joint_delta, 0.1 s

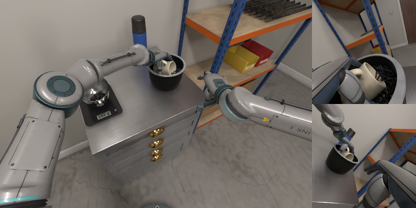R joints 120 71 59 133 15 64 -117, 551 -173 142, 43 4 -90, 90 7 43, 93, tips 15 -10 122, 24 104 119, 6 105 123, -9 31 78, -18 32 70. L joints 102 10 53 48 -24 -24 -9, 760 -35 88, 13 -36 -92, -86 43 -29, 93, tips 15 9 122, 21 -103 119, 4 -104 123, -13 -104 119, -29 -101 99. Torso joints 779. Camera 127 2 570, 64 2 -77, 3 -100 0

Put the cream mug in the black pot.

R500500500501500500500500t500500500i500500500m500500500r500500499l501500501 L522512493522502497510500t500500500i500499500m500500500r500500501l500500500
